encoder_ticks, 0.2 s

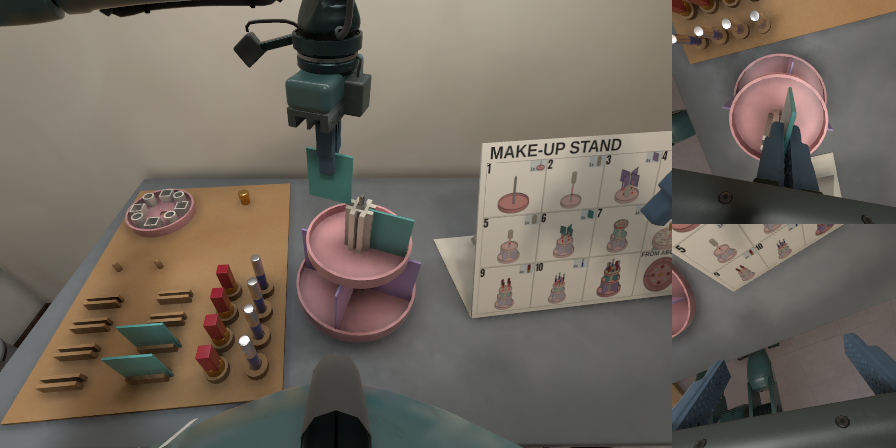R joints 137 80 -102 121 -64 115 -125, 302 -351 319, -1 -1 -100, -16 -99 1, 110. L joints 117 13 -101 84 -64 89 -43, 453 9 274, 0 1 -100, 93 -37 0, 3. Torso joints 318. Base. Camera 111 0 498, 71 0 -70, 0 -100 0
3609,2954,886,3424,1322,3359,627,110,3378,2197,902,3003,1325,3064,1553,3,318,0,0,2048

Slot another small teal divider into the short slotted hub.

3609,2954,886,3424,1322,3359,627,110,3366,2197,896,3013,1313,3049,1560,0,318,0,0,2048
